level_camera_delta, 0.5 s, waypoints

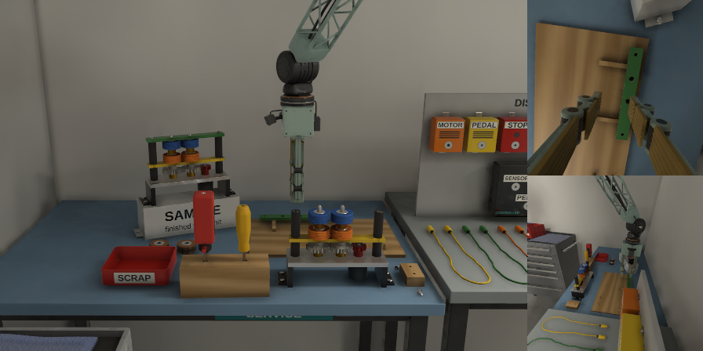R 91 480 1453, 1 100 -2, 0 2 100, 49. Camera 563, 0 29 96, 100 0 0

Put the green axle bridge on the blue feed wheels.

R502518529503500501500
